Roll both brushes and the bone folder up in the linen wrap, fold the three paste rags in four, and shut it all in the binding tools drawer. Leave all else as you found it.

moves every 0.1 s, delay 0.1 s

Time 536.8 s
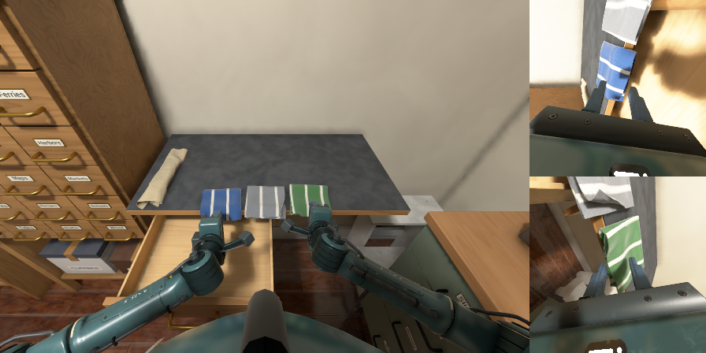C543 R536627358505547588503412547036e594602265 L467625347493547588504588453040e406605260 E500542

R500500501500500500495
hold
R500500500500500500495
hold
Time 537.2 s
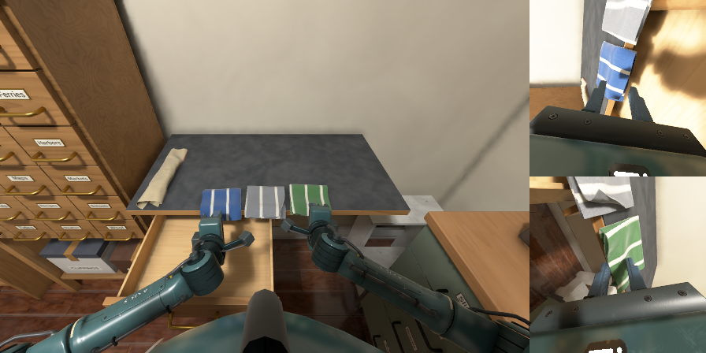C543 R536627358505547588503412547026e594602265 L467625347493547588504588453040e406605260 E500542

R500500500500500500495
hold
R500500500500500500495
hold
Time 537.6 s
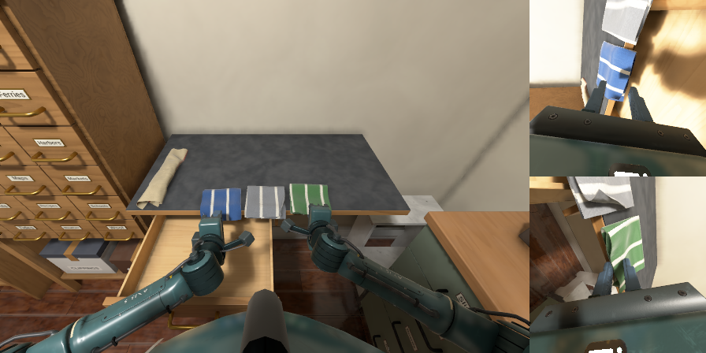C543 R536627358505547588503412547016e594602265 L467625347493547588504588453040e406605260 E500542

R500500500500500500495
R500500500
R500500500500500500497
hold
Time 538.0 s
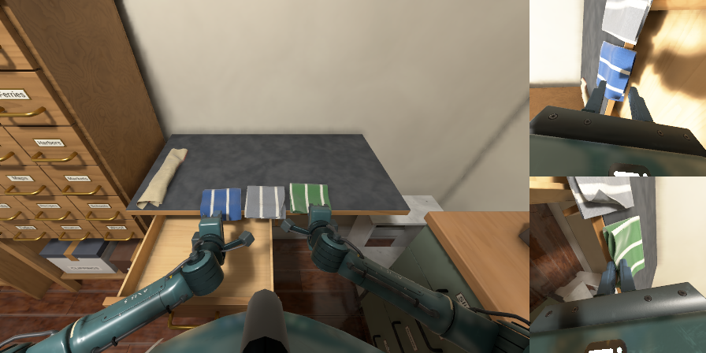C543 R536627358505547588503412547007e594602265 L467625347493547588504588453040e406605260 E500542

R500501500500500500497
hold
R500502499
hold
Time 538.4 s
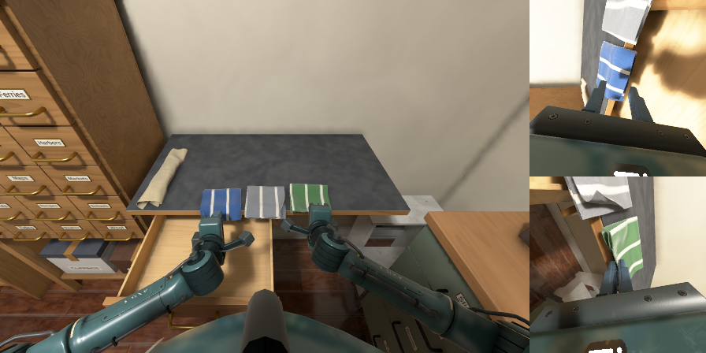C543 R536627358505546589503411546005e594602265 L467625347493547588504588453040e406605260 E500542

hold
R500502499499500500505 L500503503502500500520
L500506505504500500500
L500507505504500501500
L500506505504500501500
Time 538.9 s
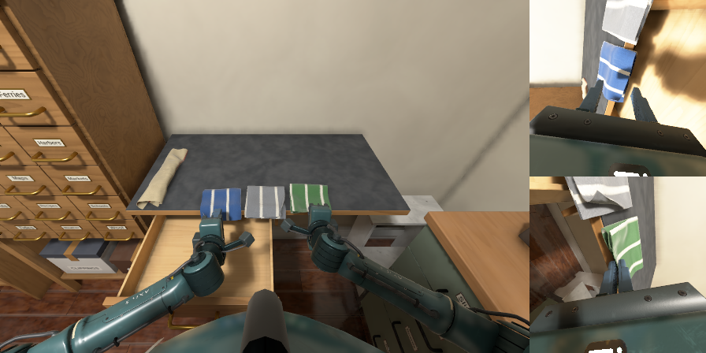C543 R536627358505546588503411546005e594602265 L467626348493544589504590456054e407605259 E500542

L500505506505500500500
L499505507505500500500
L499504507505500501500
L500504506504500501500
